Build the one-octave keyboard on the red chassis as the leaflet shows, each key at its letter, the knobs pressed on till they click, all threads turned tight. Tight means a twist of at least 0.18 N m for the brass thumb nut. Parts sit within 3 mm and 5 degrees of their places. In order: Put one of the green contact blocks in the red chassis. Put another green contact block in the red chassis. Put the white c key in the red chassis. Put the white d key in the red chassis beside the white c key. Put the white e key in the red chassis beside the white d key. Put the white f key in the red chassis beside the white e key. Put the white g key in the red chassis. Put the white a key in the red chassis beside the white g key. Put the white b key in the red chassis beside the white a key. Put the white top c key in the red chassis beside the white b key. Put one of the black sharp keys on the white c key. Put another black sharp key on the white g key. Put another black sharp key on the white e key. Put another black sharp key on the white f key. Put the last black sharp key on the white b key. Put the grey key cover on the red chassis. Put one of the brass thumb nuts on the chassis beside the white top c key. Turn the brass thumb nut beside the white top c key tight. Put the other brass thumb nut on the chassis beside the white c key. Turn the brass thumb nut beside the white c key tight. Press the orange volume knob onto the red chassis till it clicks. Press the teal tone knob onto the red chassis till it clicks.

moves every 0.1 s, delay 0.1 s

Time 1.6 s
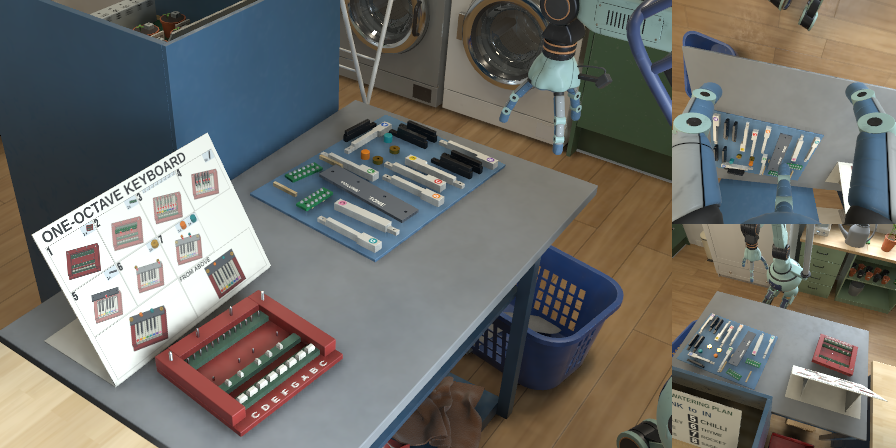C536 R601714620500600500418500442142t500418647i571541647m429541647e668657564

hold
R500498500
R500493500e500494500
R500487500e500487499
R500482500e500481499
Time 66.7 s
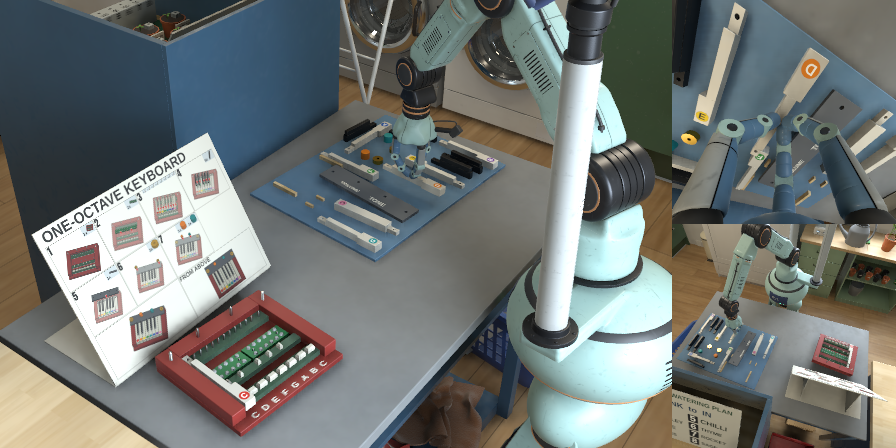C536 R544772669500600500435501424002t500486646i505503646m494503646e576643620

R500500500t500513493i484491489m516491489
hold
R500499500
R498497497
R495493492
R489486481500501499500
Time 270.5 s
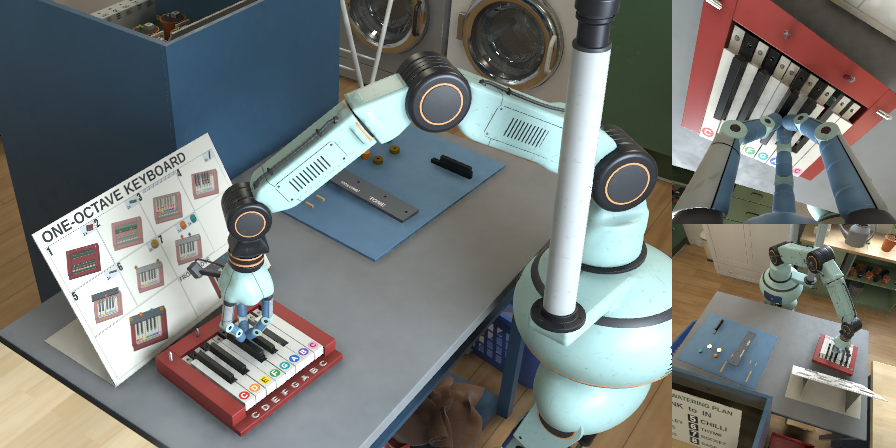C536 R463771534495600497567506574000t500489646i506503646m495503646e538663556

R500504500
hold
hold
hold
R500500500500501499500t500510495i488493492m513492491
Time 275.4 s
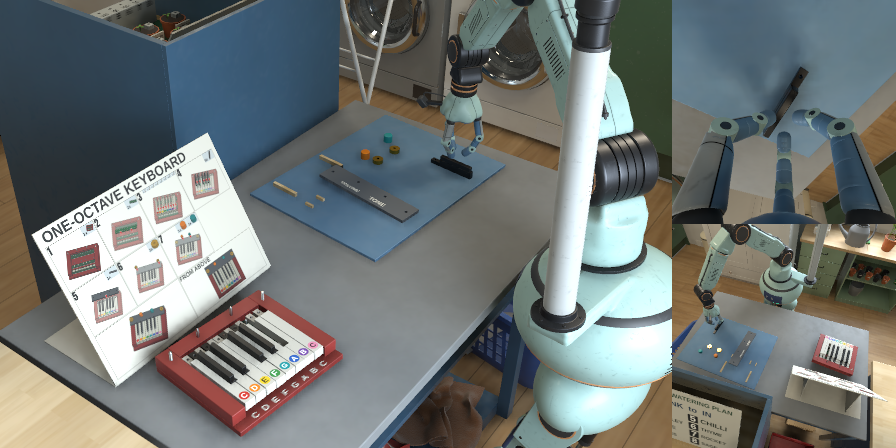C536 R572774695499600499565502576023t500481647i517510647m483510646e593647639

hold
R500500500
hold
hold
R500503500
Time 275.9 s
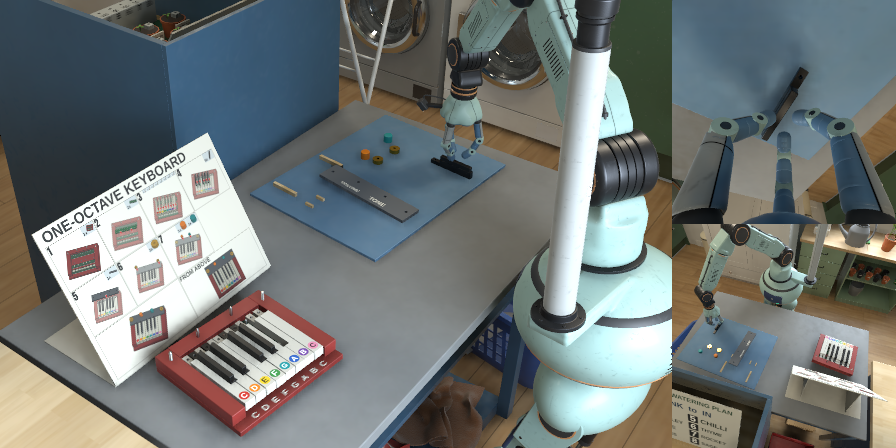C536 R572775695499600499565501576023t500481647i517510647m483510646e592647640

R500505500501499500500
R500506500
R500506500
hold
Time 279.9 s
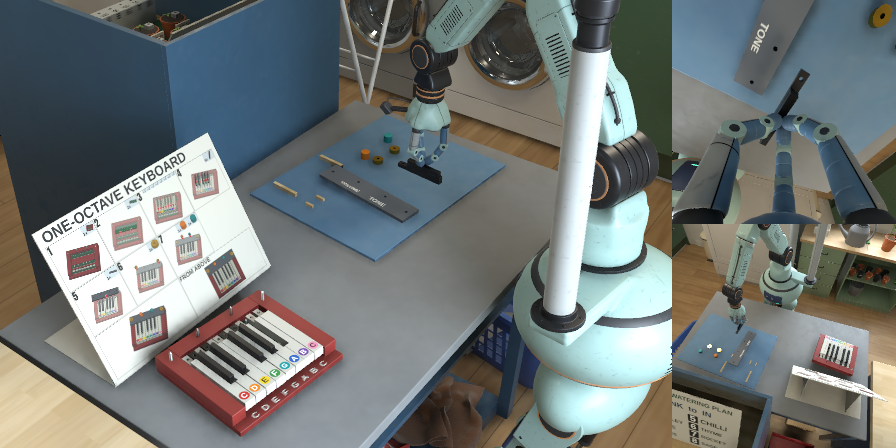C536 R546758655499600500565501576000t500489646i505503646m494503646e584629612

R467500450
R467500450499501501500
R467501450
R466500450
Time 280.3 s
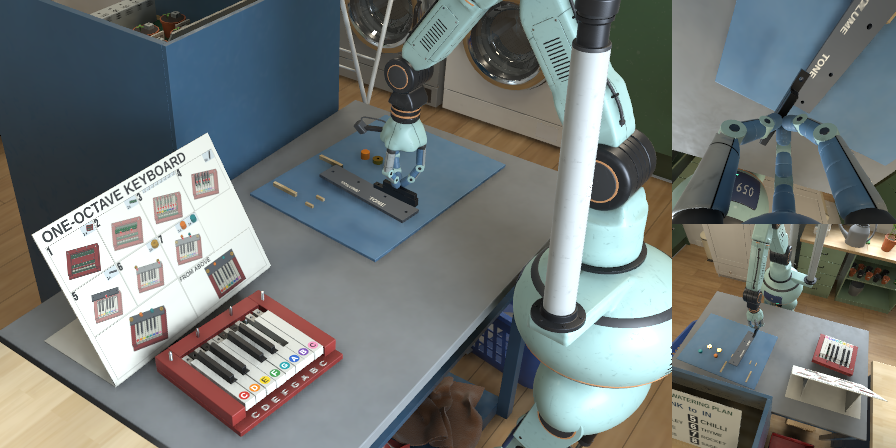C536 R532758633498600499566502575000t500489646i505503646m494503646e578628603

R466500449
R467500450498500501500
R467500451
R466500450
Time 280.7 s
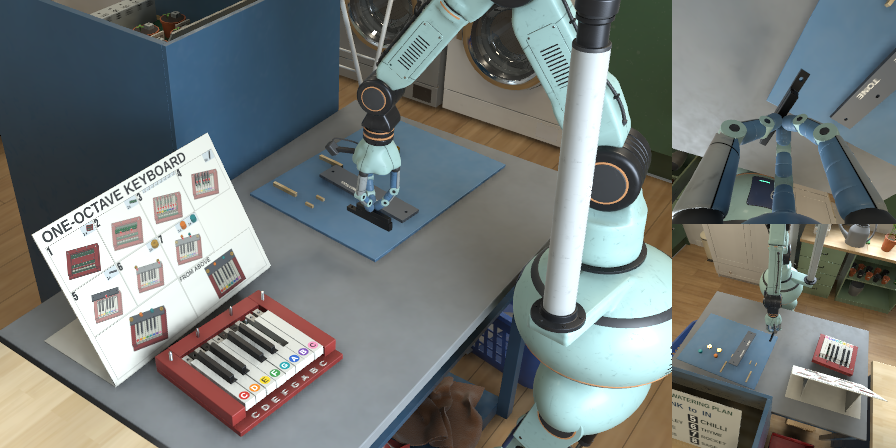C536 R517758612498600498566503575000t500489646i505503646m494503646e571628594

R466501450499501501500
R466500450
R467500449
R467500450498500501500
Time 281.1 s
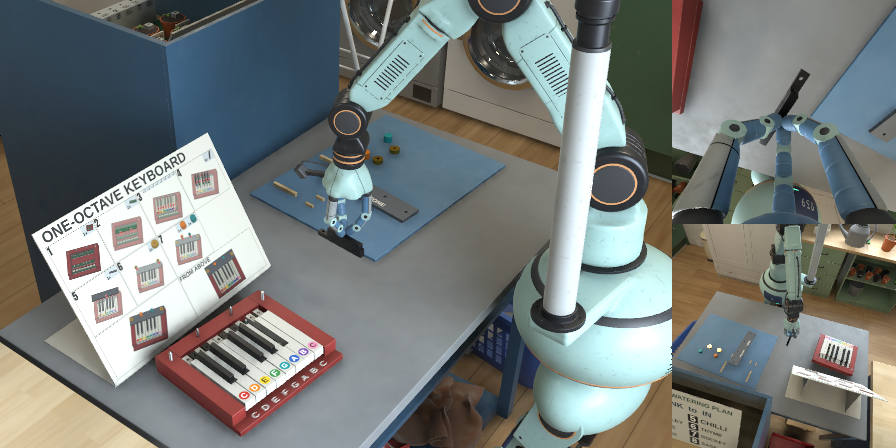C536 R503758590498600498567503575000t500489646i505503646m494503646e564631584

R467500450
R466500450
R466500450499501501500
R467500451
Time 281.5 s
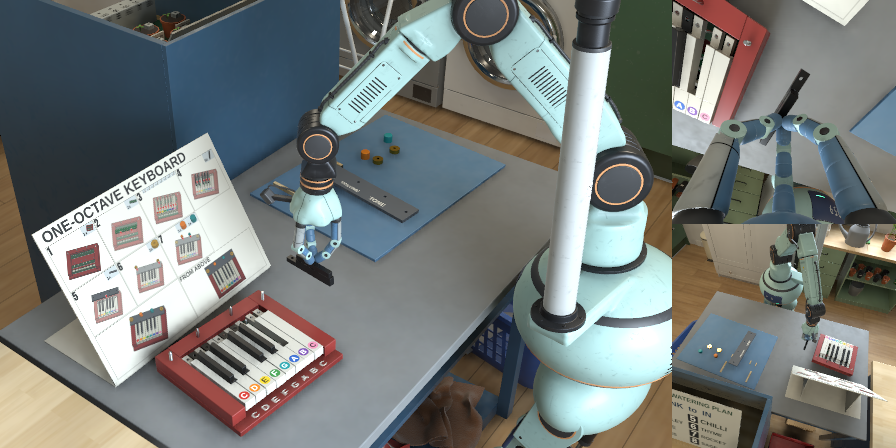C536 R488758568497600497567504574000t500489646i505503646m494503646e556637574

R467500451
R469504454499500501500
R473508459
R481514471
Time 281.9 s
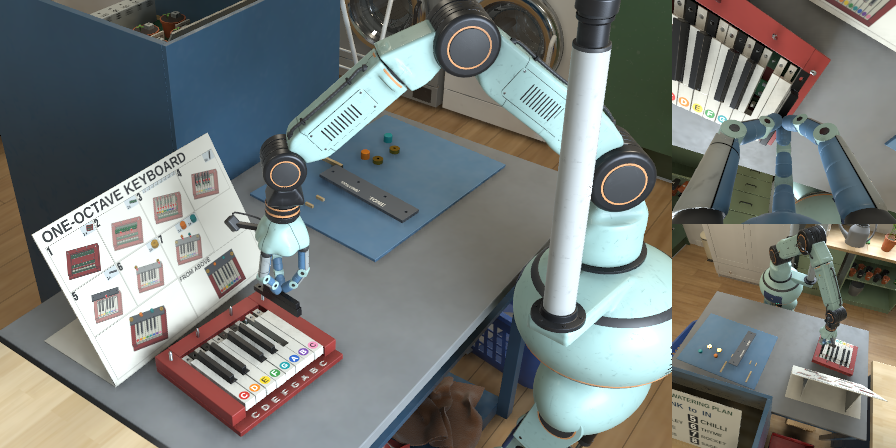C536 R475760548497600497567505574000t500489646i505503646m494503646e547647564

R489519484499500501500
R495516493
R498509499
hold
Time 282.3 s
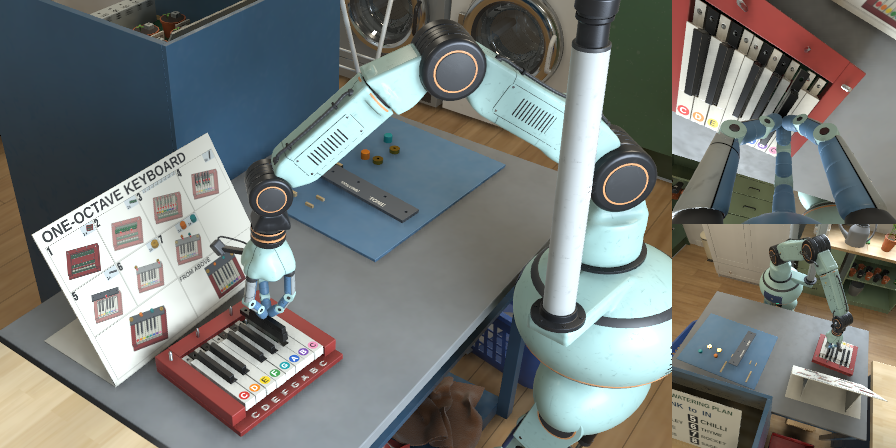C536 R472766543496600496567505574000t500489646i505503646m494503646e543652562

R500501501
hold
hold
R500501500501500500500
R499503500501500499500
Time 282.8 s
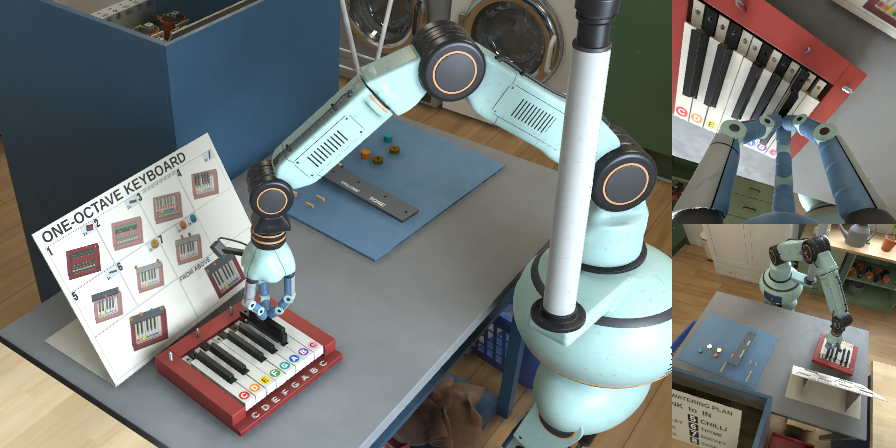C536 R472767544496600496567506574000t500489646i505503646m494503646e543652562

R499503500501500499500
R500503500
R501505500
R500508500
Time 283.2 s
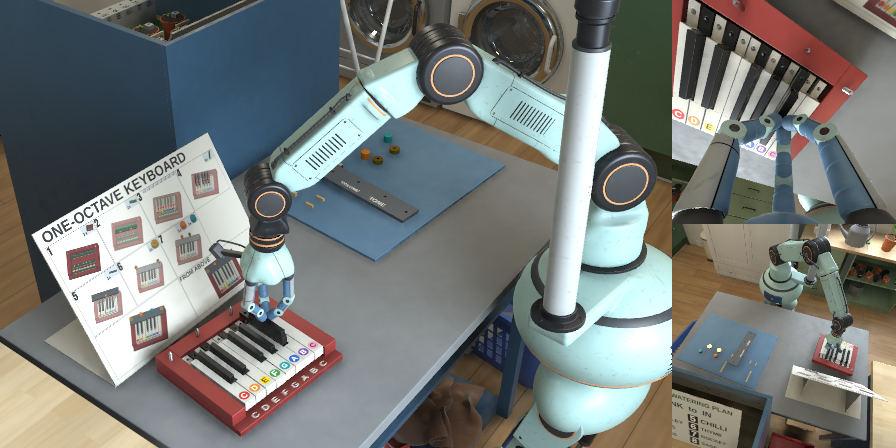C536 R472768544497600497567504574000t500489646i505503646m494503646e542653561

R499509500
R500508500
R500506500
R500504500
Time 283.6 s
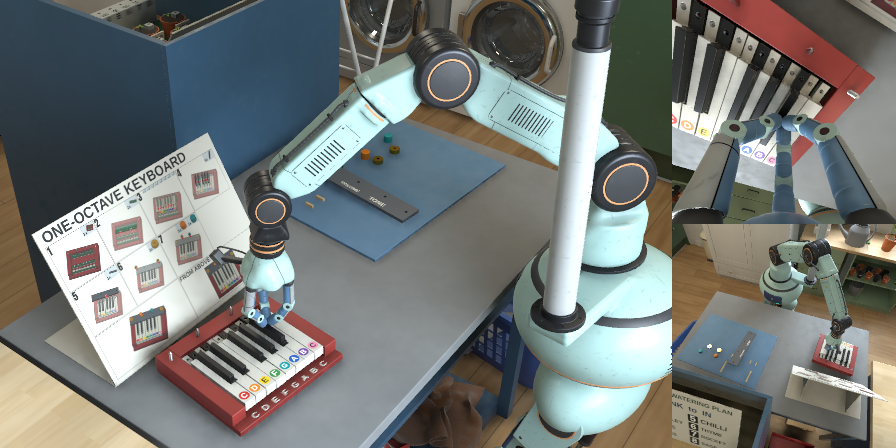C536 R472772544497600497567504574000t500489646i505503646m494503646e541655561

hold
hold
hold
Rt500509495i488493491m512493492
Rt500504498i496497496m505498496
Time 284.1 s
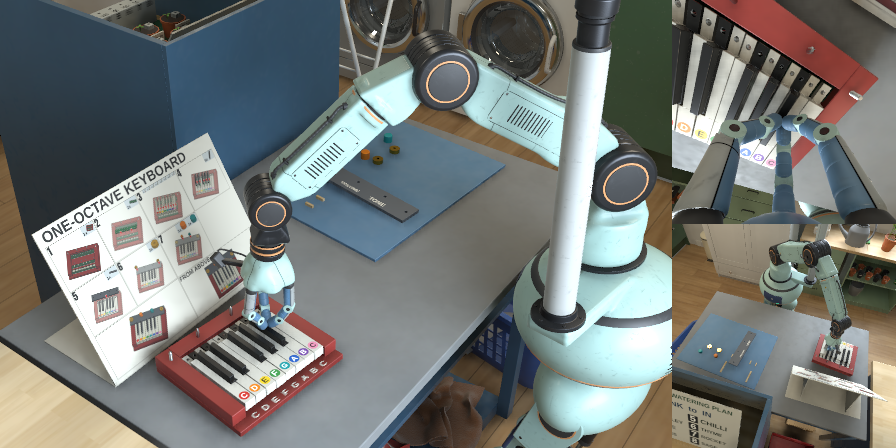C536 R472772544497600497567504574000t500489646i505503646m494503646e541656561

Rt500498500i505503500m496503500
Rt500495501i509505501m492505501
Rt500494501
Rt500497501
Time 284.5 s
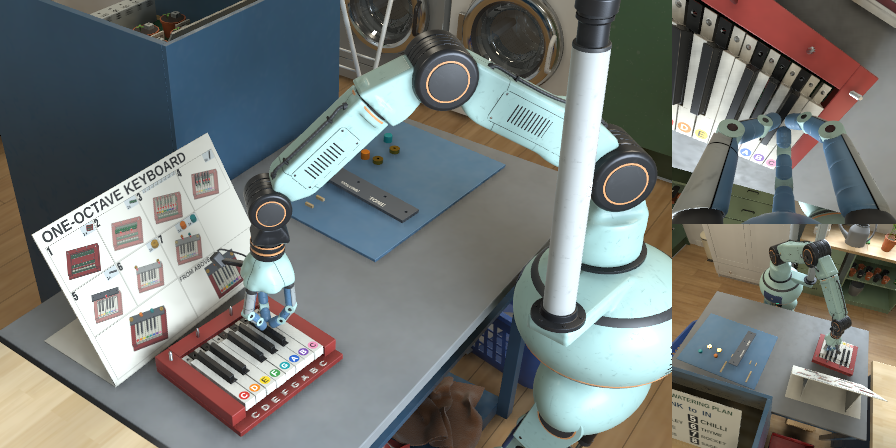C536 R472772544497600497567504574013t500485647i512507646m488507646e541656561

Rt500499500
hold
R500499500
R500496500
R500491500
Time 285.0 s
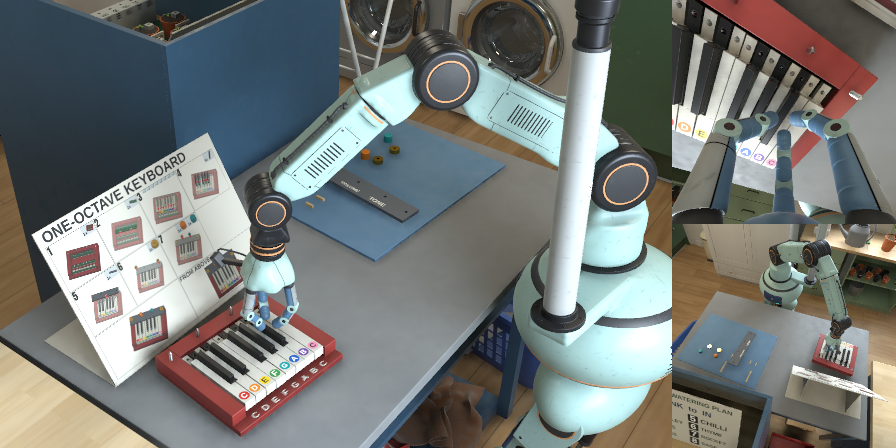C536 R472772544497600497567504574017t500484647i514508647m486508647e541655561

R501486501
R504487508500497500500t500488500i510506500m490506500
R508491518500493500500t500477500i520512500m480512500
R515496530500488499500t500472500i525515500m475515500
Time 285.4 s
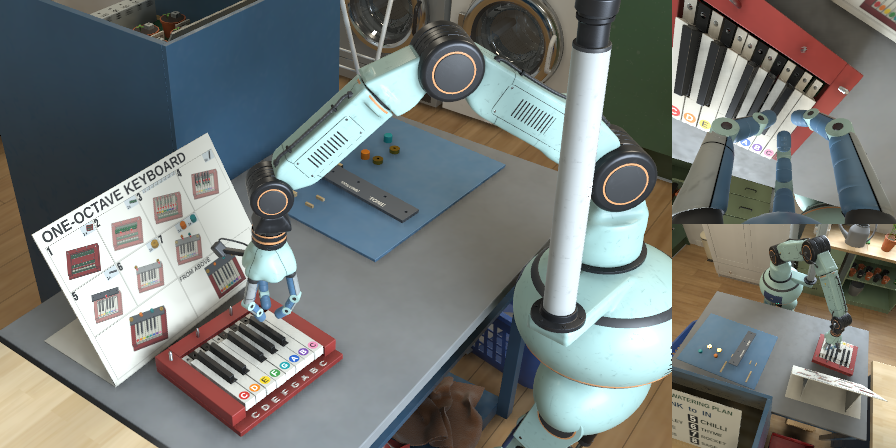C536 R474767547497600497564504577036t500473647i522513647m478513647e544651563

R521499543500483499500m481511500
R524500551500480499500
R526500554500479499500
R527500555500479499500
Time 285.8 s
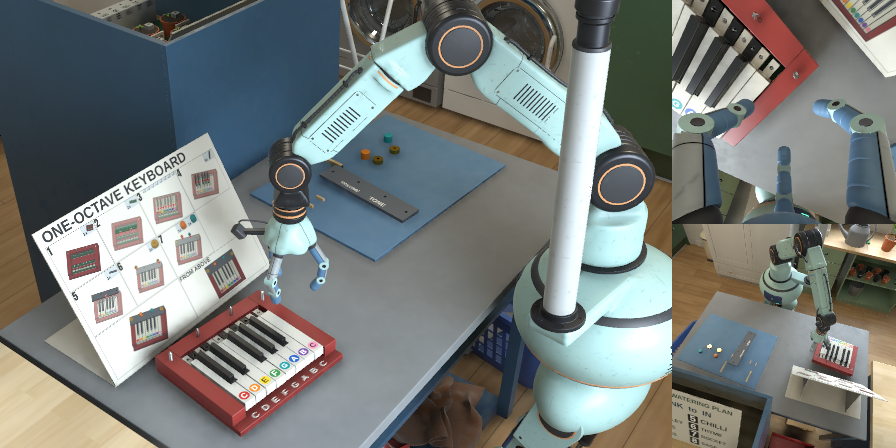C536 R484766568499600496540504592077t500454647i540523647m460523647e549644574

R527500555500478499500
R527500555500478499500
R527501555500478499500
R527500555500478499500
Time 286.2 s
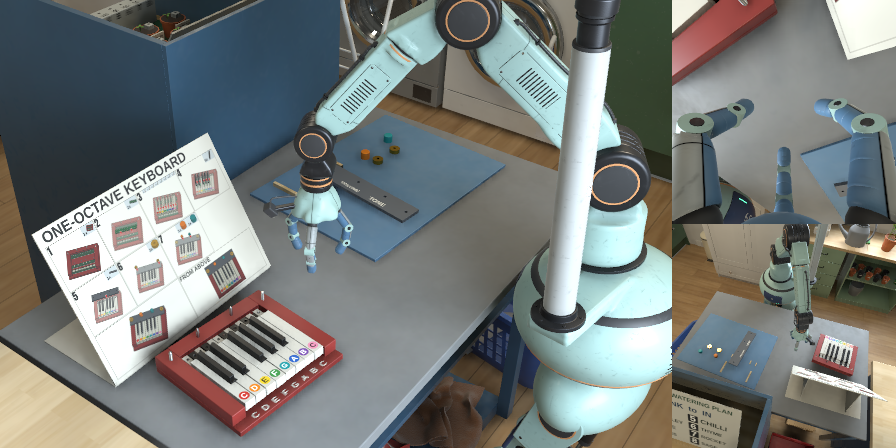C536 R496766592501600495508505600078t500453647i540524647m459524647e555640587

R526500554499478499500
R526500554499478499500
R527501556500478499500
R526500555500479499500
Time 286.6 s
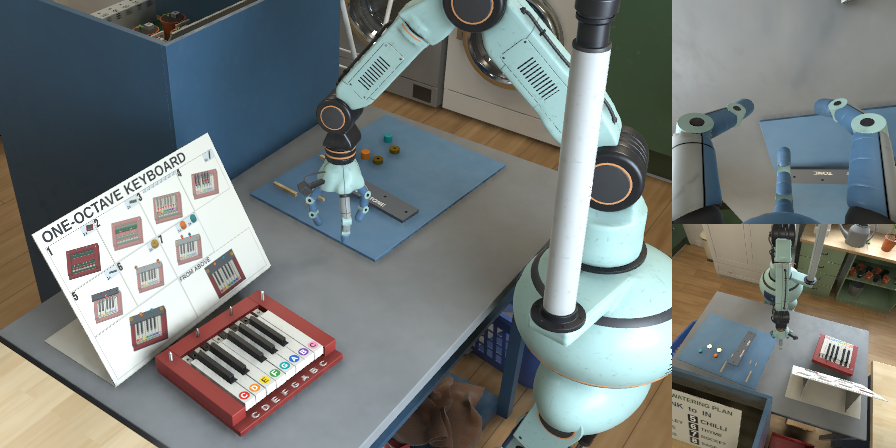C536 R507766616503600494476507597078t500453647i540524647m459524647e560639599

R527500555499478499500
R526500555499478499500
R526501555499478499500
R526506554499479499500
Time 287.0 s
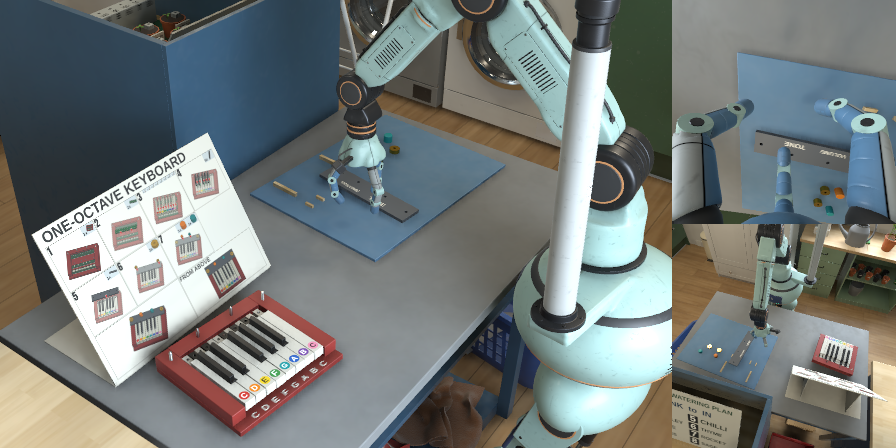C536 R519766640506600493446509584078t500453647i540524647m459524647e565640611

R524513550499481500500
R519521539499484500500
R512526525500489500500
R506524513500494500500
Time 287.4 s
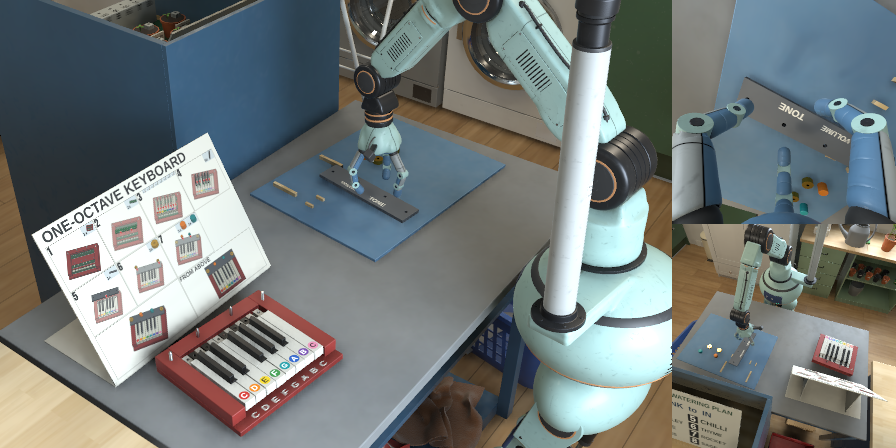C536 R527775657507599492428511568078t500453647i540524647m459524647e566647622

R501515505
R500508501
hold
hold
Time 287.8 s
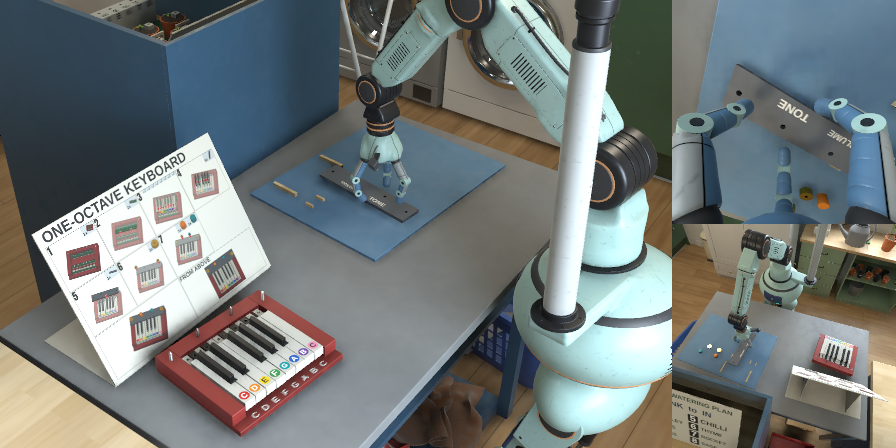C536 R528779658507599492427511567078t500453647i540524647m459524647e565650624

hold
R500503500
R500505500501500499500
R500506500
R500506500
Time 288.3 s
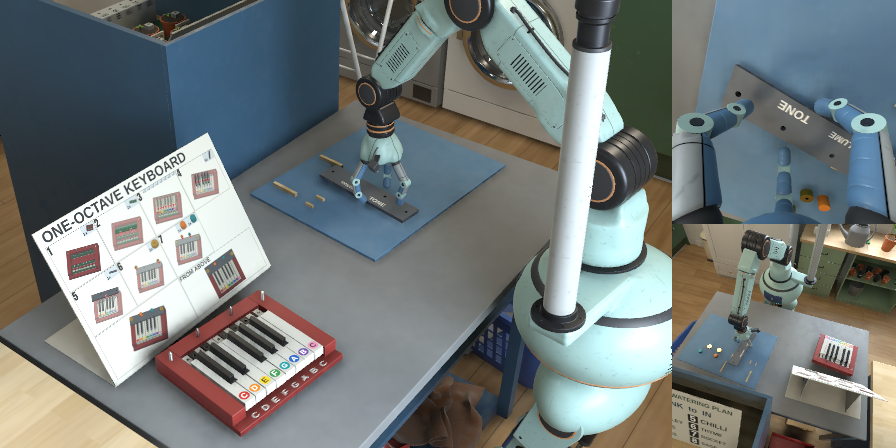C536 R528780658508599493427511567078t500453647i540524647m459524647e564651624

R500504500500501500500
hold
R500500500
Rt500506500i495497500m505497500
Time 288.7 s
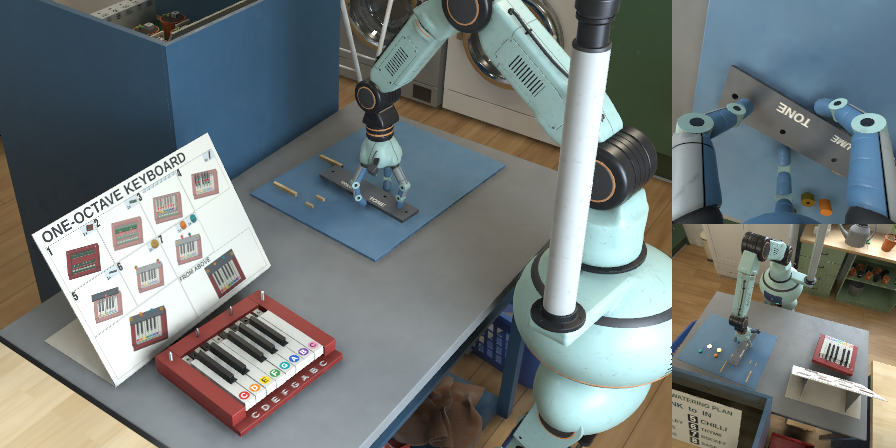C536 R528782658508599493427511568078t500453647i540524647m459524647e564652625

Rt500512500i490494500m510494500
Rt500512500i490494500m510494500
Rt500513500m511494500
Rt500507500i498499499m502500499
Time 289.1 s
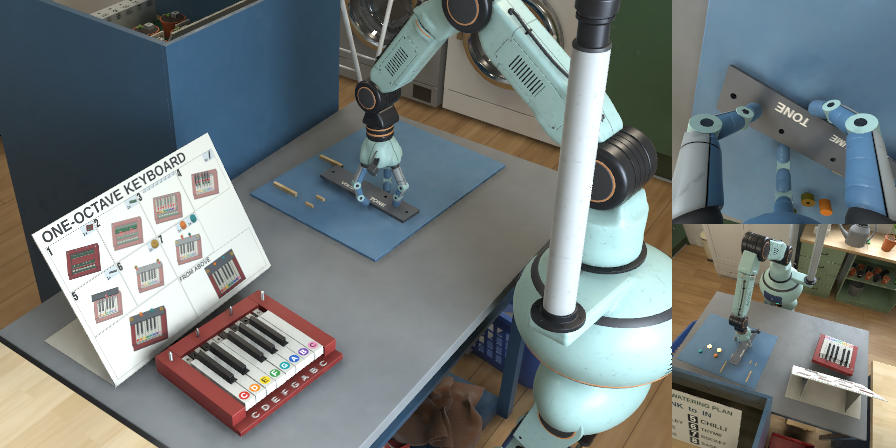C536 R528782658508599493427511568059t500467647i535519647m465519648e564652625

Rt500502499i492497498m507497498
Rt500505497i484493495m515493495
Rt500511495i477488492m522489492
R500499500
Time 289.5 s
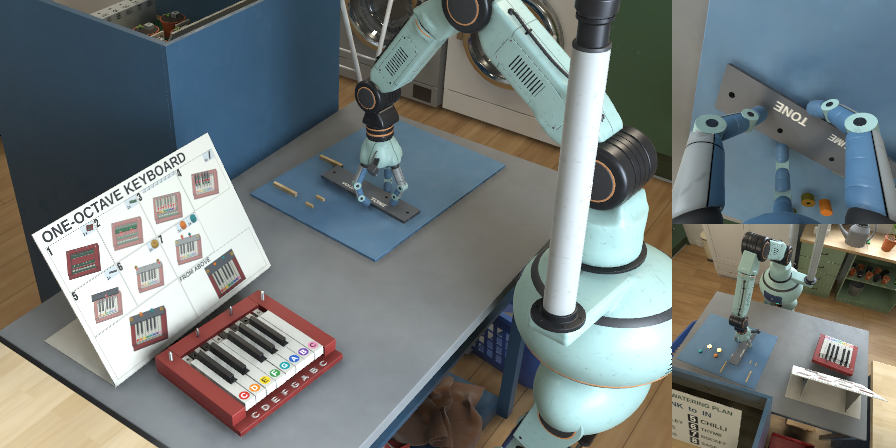C536 R528782658508599493427511568051t500474644i534515646m466515646e564652625

R501496500502500502500
R501492500503500504500t500501500i479495494
R501487499505500506500t500504499i478495493m523494493
R502483498507500507500i478496494
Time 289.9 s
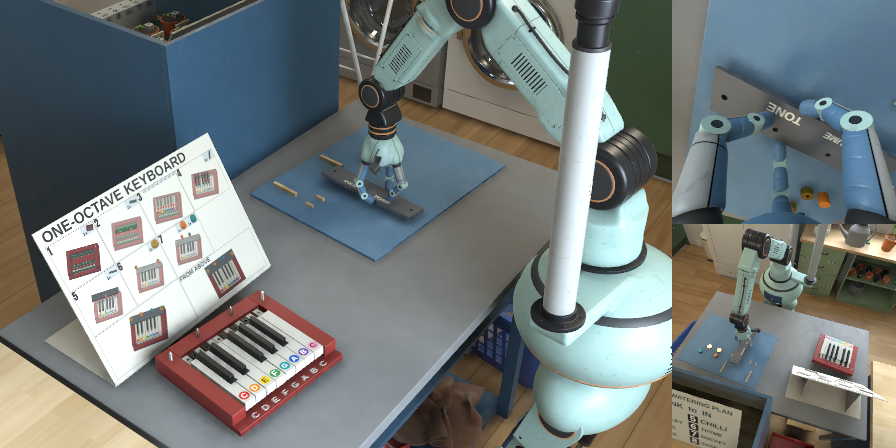C536 R528779658503600497427504568042t500480642i531509645m467512646e566648623

R502484498506500507500
R501490499504500505500t500501500
R500495500502500502500m525493492
hold
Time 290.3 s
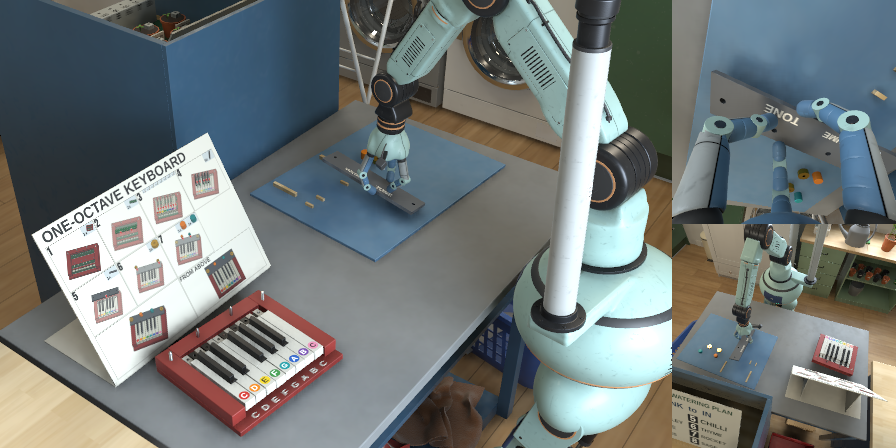C536 R528774658496600504427494568040t500483641i530507645m466512647e570642619

hold
hold
R501500500500499500500
R501500500500498500500
R503500501501496499500
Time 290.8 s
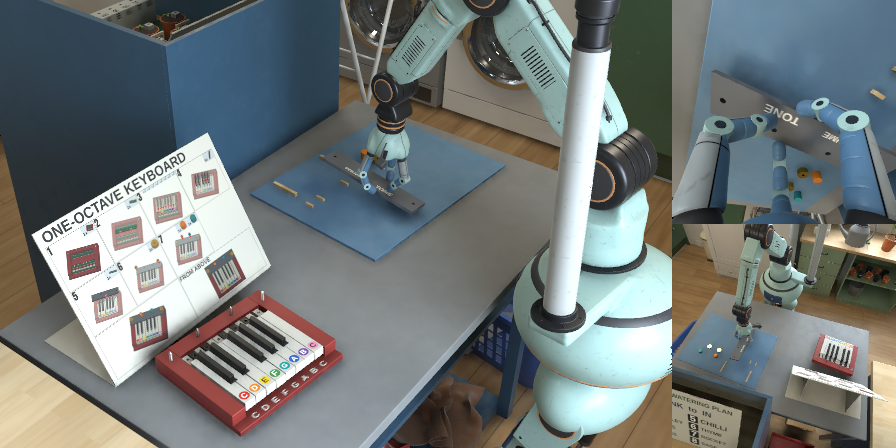C536 R528774658496600504426494567040t500483641i530507645m466512647e570642619

R506499502501493498500
R509499503501489497500
R511500503502486496500
R513500503502484495500
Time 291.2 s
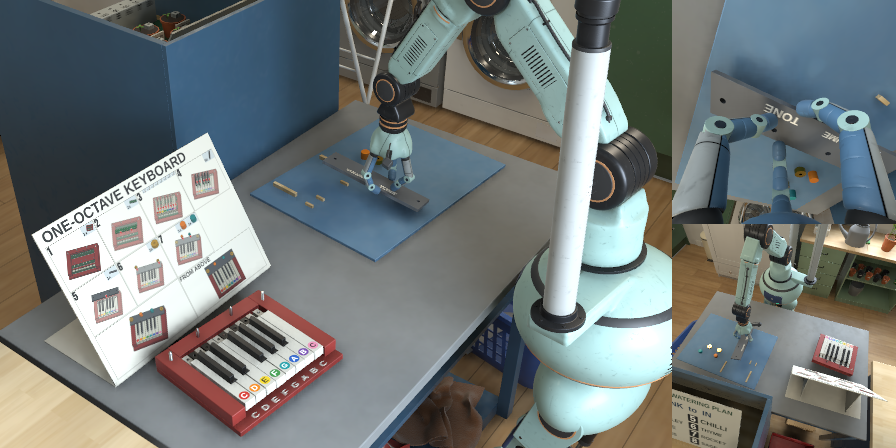C536 R531774659499600505418496557040t500483641i530507645m466512647e571641619

R513500503502484495500
R513500504502484495500
R513501504502483495500
R513503504502483496500
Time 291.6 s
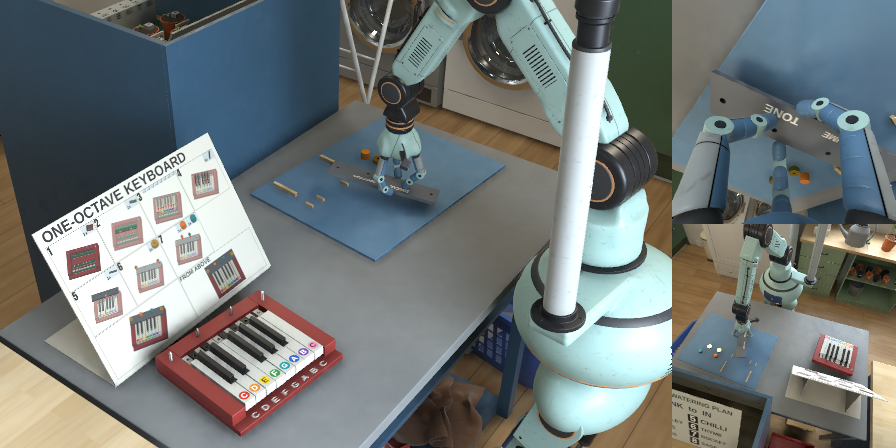C536 R537774660504600508407501535040t500483641i530507645m466512647e572641619

R513505503502484496500
R513506503502484495500
R512506503502485495500
R510507503502488496500
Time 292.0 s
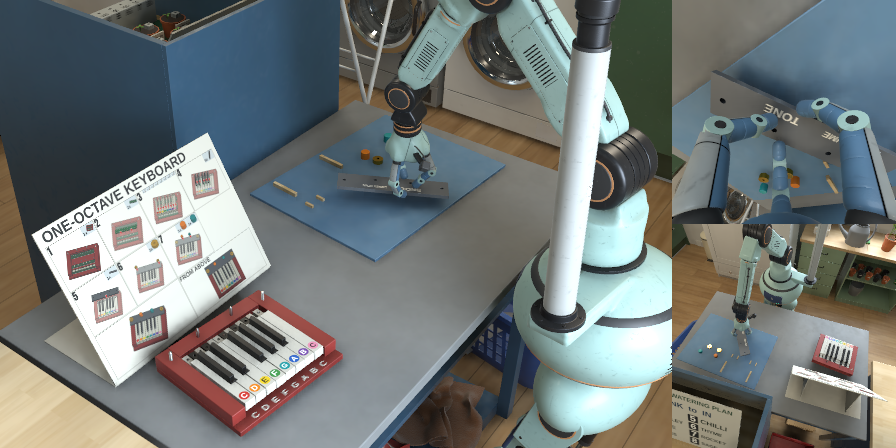C536 R543776662508599512401507511040t500483641i530507645m466512647e572641620

R507507502501491498500
R504507501501494499500
R502506500
R501506500
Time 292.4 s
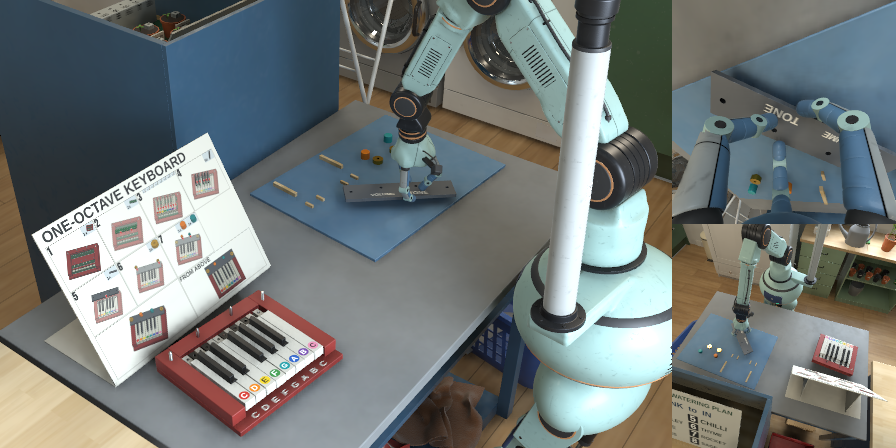C536 R546780663510598515400510499040t500483641i530507645m466512647e571643622

R500506500500500500500
R500505500
R500504500
hold
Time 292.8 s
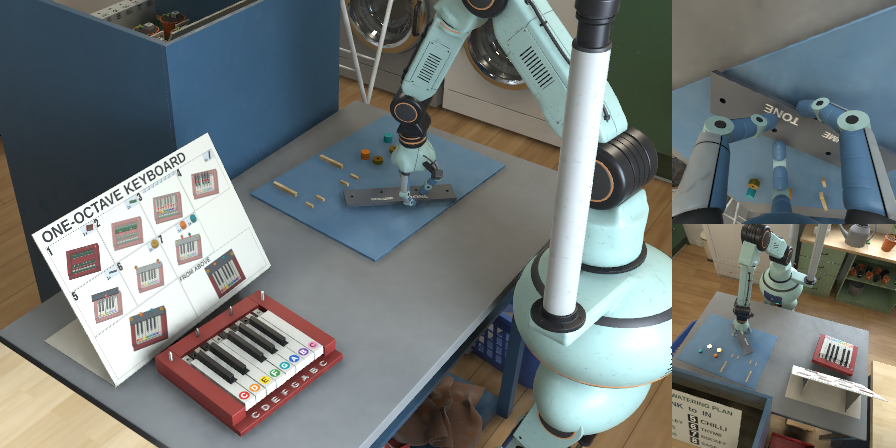C536 R546782663510598515401510499040t500483641i530507645m466512647e570644623

hold
R500500500
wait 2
Rt500498501i485496495m521492492
Rt500488504i495502499m510498497
Rt500476505i507509502m498505499
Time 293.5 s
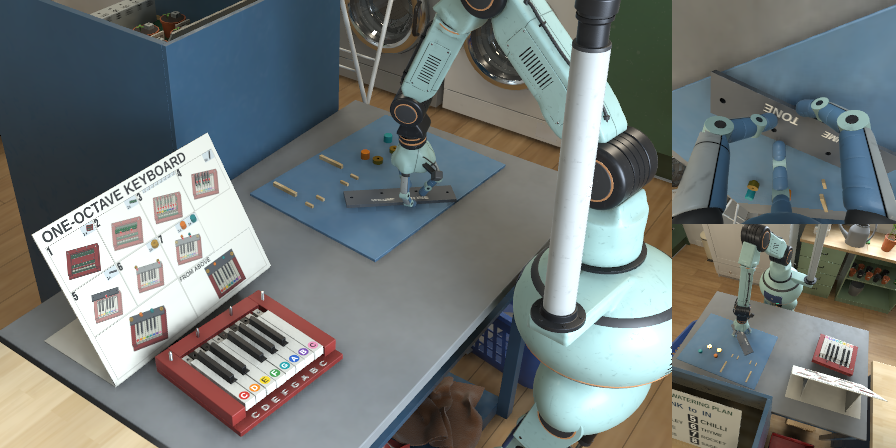C536 R546782663510598515401510499041t500481642i530505644m466511647e570644623

Rt500474504i511512502m493508500
Rt500478502i512513502m492509500
Rt500490500i512513501m495508500
Rt500498500i511514501m499505500
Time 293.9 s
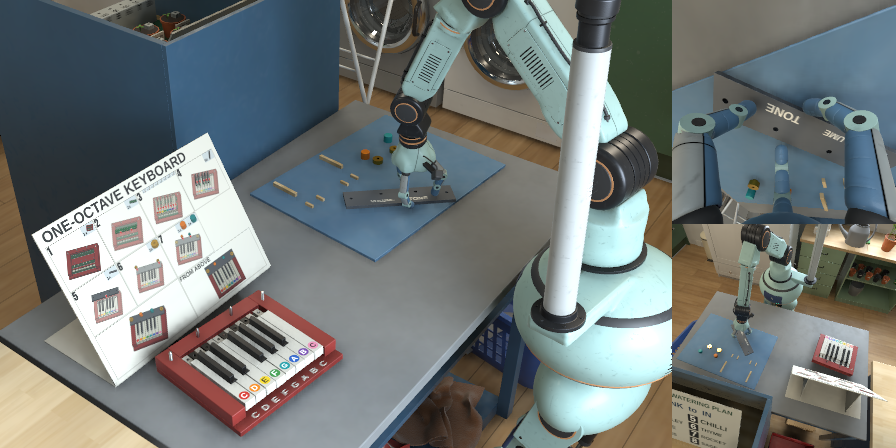C536 R546782663510598515400510499071t500453646i536514645m460520647e570644622

Rt500502500i510514501m501502500
R500501500i508514501
R499499500i507514502
R499494500i506512502
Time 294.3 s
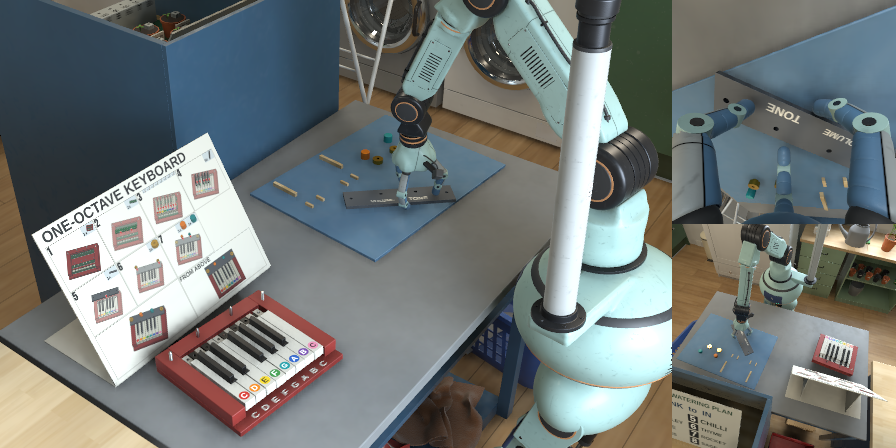C536 R546781663509598515400510499077t500455646i541526646m461523647e571644622

R500488500
R499486500500505501500t500498500i500498500m499501500
R498490500500511502500i497492500
R496495500501519504500i496491499
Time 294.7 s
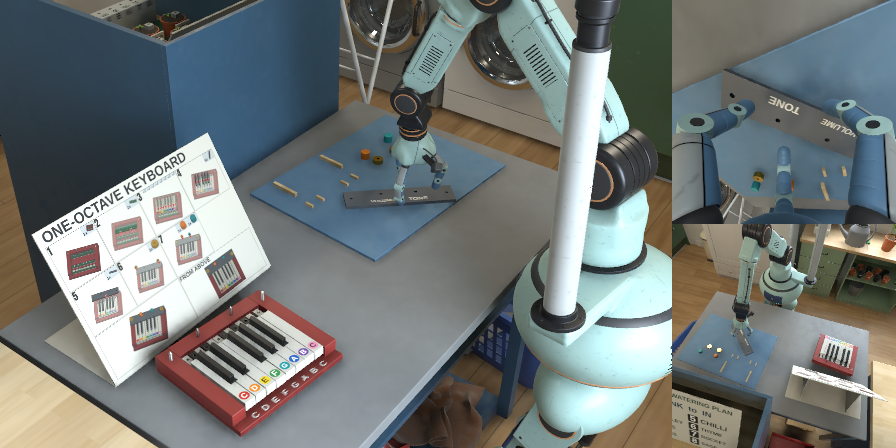C536 R545777663509599514401508507081t500454646i544529647m460523647e573641620

R494498500501526506500
R493500500501531507500
R493500500500533507500i499499500
R493500500500534507500
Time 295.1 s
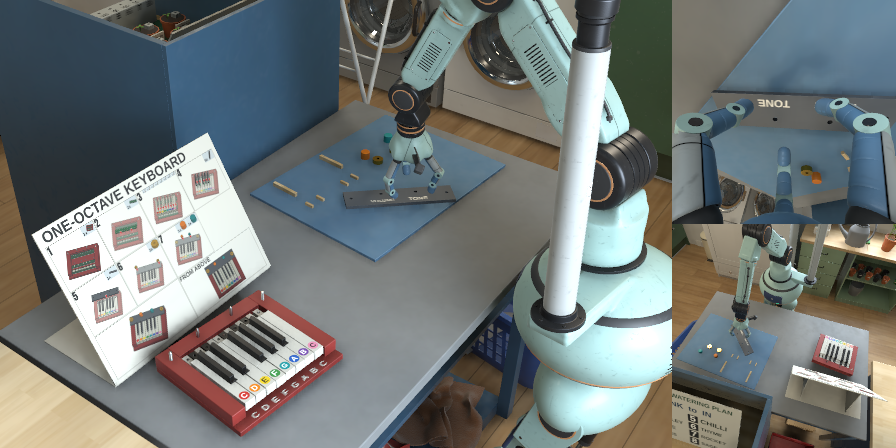C536 R542776663506599512413499549078t500453646i541524646m460523647e573641620

R493500500500533507500
R493500499499533506500
R493500499498534506500
R492500500498534506500
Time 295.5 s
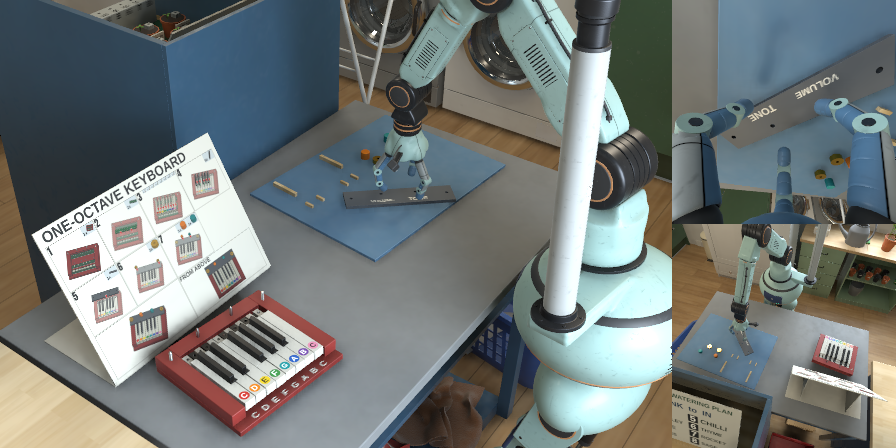C536 R539776662502600509448493585078t500453646i541523646m460523647e573641621

R492500500498534506500
R493501500498534506500
R493501500498534505500
R493500500498533505500
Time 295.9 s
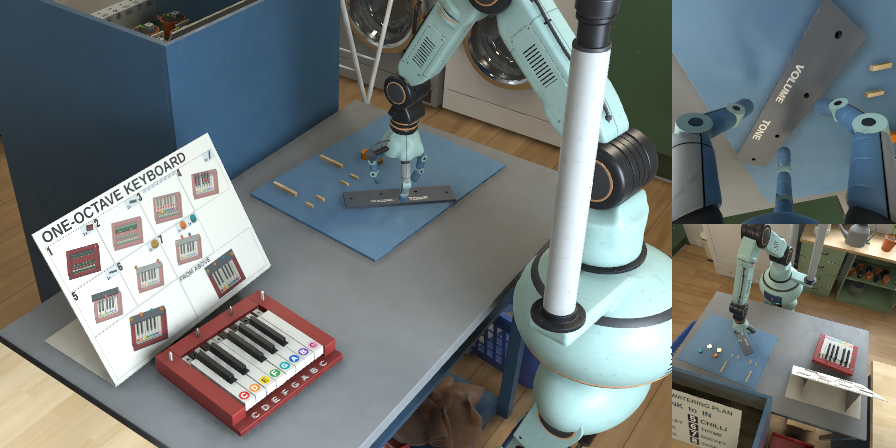C536 R536776662498600506498494600078t500453646i541523646m460523647e572642622

R493499499497533505500
R493499499496534505500
R493500500496534504500
R493500500496534504500
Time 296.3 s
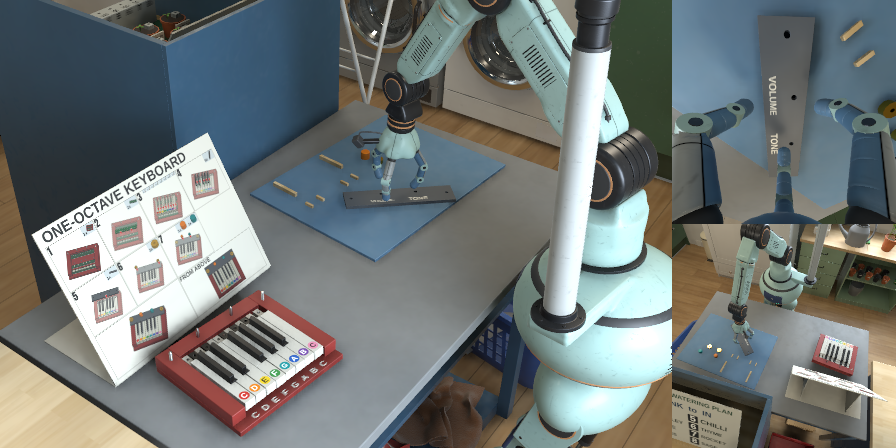C536 R533776662494600503547500588078t500453646i541523646m460523647e572643622

R493500500496534504500
R493500500495533504500
R493500500494533503500
R493500500494533503500
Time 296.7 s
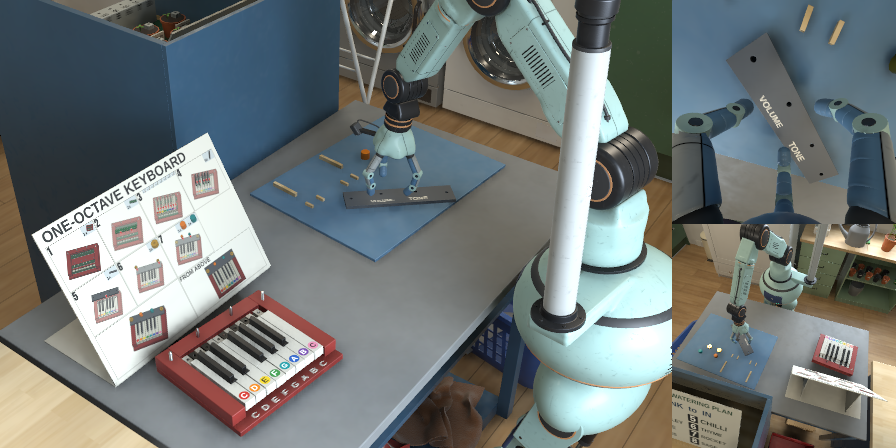C536 R530776662490599500584509553078t500453646i541523646m460523647e572644623

R493501500495532503500
R494502500496526502500
R496505499497518501500
R498508500498510501500
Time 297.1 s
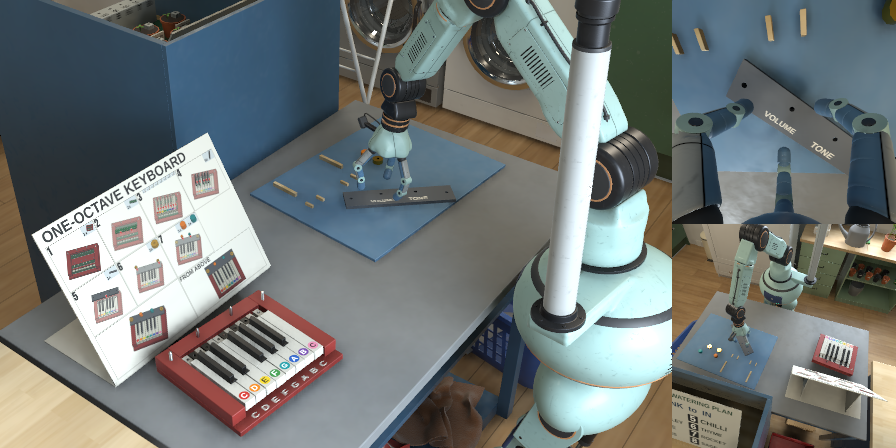C536 R527777662487599498598513516078t500453646i541523646m460523647e571645624

R499509500
R500507500
hold
R500500500500500500500
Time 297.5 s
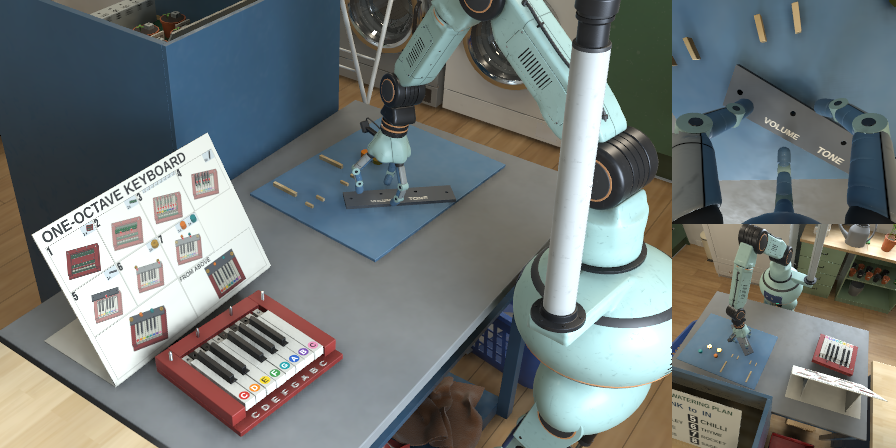C536 R527780662486599498598514513078t500453646i541523646m460523647e570647625

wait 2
R500503500
R500505500
R500506500
R499505500
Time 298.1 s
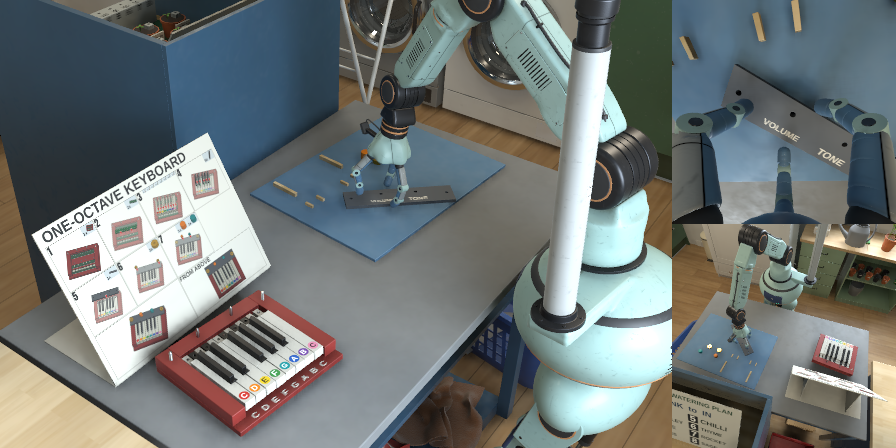C536 R527781662486599498598514513078t500453646i541523646m460523647e570648626

R500504500
hold
hold
Rt500506500i495497500m505497500
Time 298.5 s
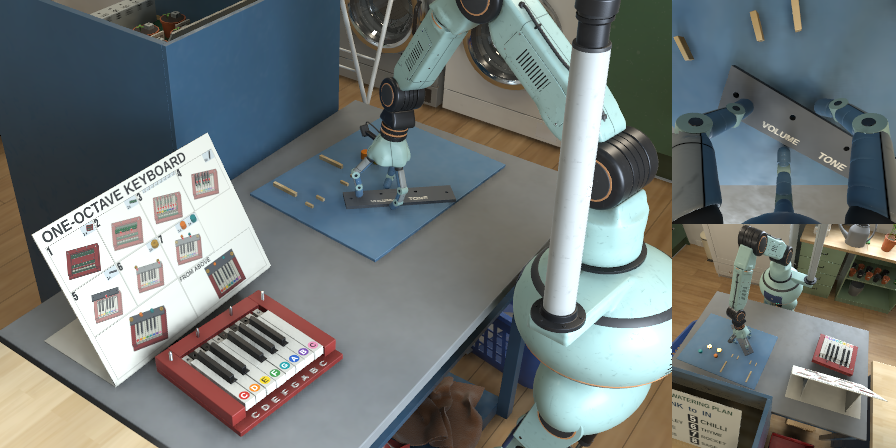C536 R527782662486599498598514513077t500453646i541523646m460523646e570648626

Rt500512500i490494500m511494500
Rt500512500i490494500
R499500500t500512500i490494500m511494500
Rt500512500i501501500m499501500
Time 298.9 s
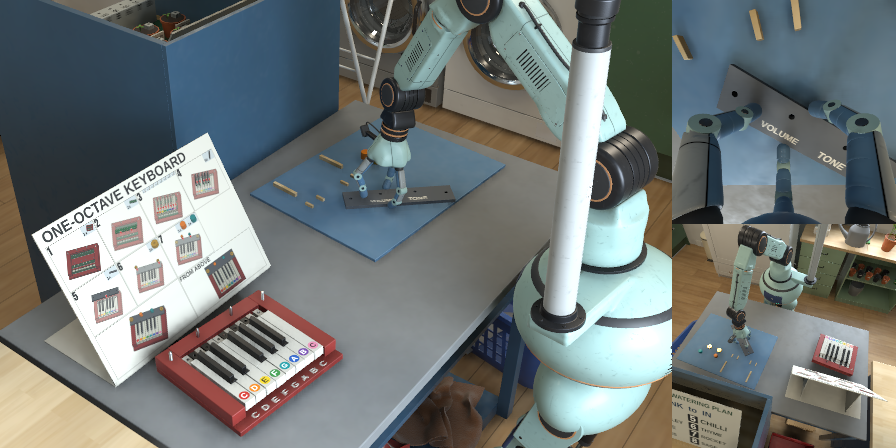C536 R527782662486599498598514513059t500466647i535519647m466518647e570648626

Rt500501499i494499498m506498498
Rt500503498i487495496m513495496
Rt500507496i480490494m520490493
Rt500510496i479490493m521490493
